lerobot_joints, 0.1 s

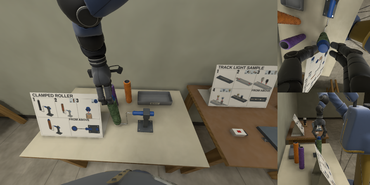R joints 139 0 -103 121 -51 34 21, 433 211 1049, 0 1 -100, -96 -29 0, 38, tips 0 -31 177, 15 30 178, -15 30 178. Torso joints 567. Camera 136 11 1387, 71 11 -69, 16 -99 0
{"j1.pos": 139.1, "j2.pos": -0.2, "j3.pos": -103.1, "j4.pos": 121.1, "j5.pos": -50.5, "j6.pos": 34.3, "j7.pos": 21.0, "grip.pos": 25, "thumb_x.pos": 0.0, "thumb_y.pos": -30.6, "thumb_z.pos": 176.9, "index_x.pos": 15.2, "index_y.pos": 29.6, "index_z.pos": 178.2, "middle_x.pos": -15.2, "middle_y.pos": 29.8, "middle_z.pos": 178.5, "t1.pos": 567.2}

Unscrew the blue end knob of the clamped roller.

{"j1.pos": 137.2, "j2.pos": 0.1, "j3.pos": -101.2, "j4.pos": 121.0, "j5.pos": -53.6, "j6.pos": 33.8, "j7.pos": 43.8, "grip.pos": 25, "thumb_x.pos": 0.0, "thumb_y.pos": -30.5, "thumb_z.pos": 176.9, "index_x.pos": 15.2, "index_y.pos": 29.5, "index_z.pos": 178.4, "middle_x.pos": -15.2, "middle_y.pos": 29.7, "middle_z.pos": 178.5, "t1.pos": 567.0}
